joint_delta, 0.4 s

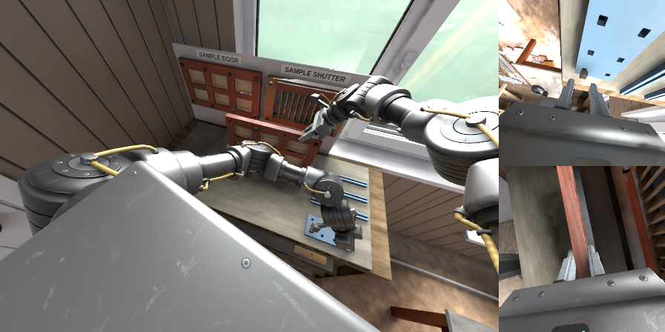R joints 98 -16 -134 42 -21 51 -100, 629 137 238, -11 49 -87, 97 23 0, 22. L joints 56 -2 -86 86 -50 -34 77, 416 -187 71, 13 -56 -82, 97 23 0, 29. Torso joints 763. Base. Head 34 54. Camera 108 40 709, 48 33 -81, 56 -83 0

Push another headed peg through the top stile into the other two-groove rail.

R491494494488500506500478 L490501475472542517464500 T499 B500500500 E500500
